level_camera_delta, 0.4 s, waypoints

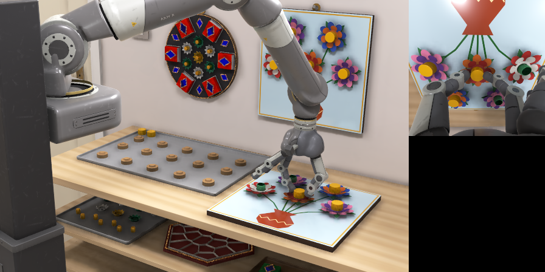R 269 670 1532, -1 100 1, -82 -1 58, 28, tips 0 -28 176, 30 126 155, 0 24 177, -30 126 156. Base. Camera 1527, 0 32 95, 100 -1 0

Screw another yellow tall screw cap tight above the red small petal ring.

R500500501501572501481t500526489i500500500m500464482r500500500 B500500500
